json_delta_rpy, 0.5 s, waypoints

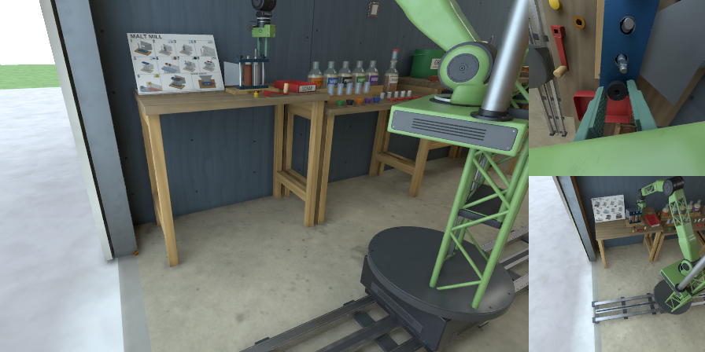R 946 7 967, 0 0 -100, 100 9 0, 33. Base. Camera -192 1126 1018, 65 -65 -40, -70 -71 1

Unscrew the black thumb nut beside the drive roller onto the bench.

{"arm": {"position": {"x": -0.2, "y": 0.1, "z": 1.2}, "rotation": {"roll": 0.0, "pitch": 0.0, "yaw": -45.9}}}
